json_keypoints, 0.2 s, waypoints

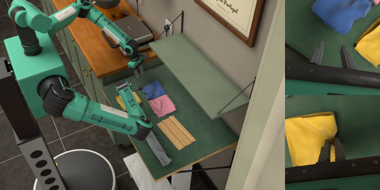R 495 4 17, 25 14 -96, 6 -99 -13, 10. L 630 156 92, 12 -20 -97, -87 -50 0, 38. Base. Camera 24 -1251 1504, 28 63 -72, 89 -45 -5
{"right": {"points": [465.2, -12.9, 131.7, 494.1, 19.1, 18.6, 496.0, -10.9, 14.7]}, "left": {"points": [615.6, 179.7, 208.4, 604.3, 141.5, 91.5, 654.9, 170.8, 91.6]}, "base": [0.0, 0.0, 0.000]}

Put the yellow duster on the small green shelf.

{"right": {"points": [465.2, -7.6, 130.9, 494.1, 21.8, 17.5, 495.8, -3.3, 14.2]}, "left": {"points": [615.8, 179.8, 208.1, 604.5, 141.6, 91.2, 655.0, 170.9, 91.4]}, "base": [0.0, -0.1, 0.000]}
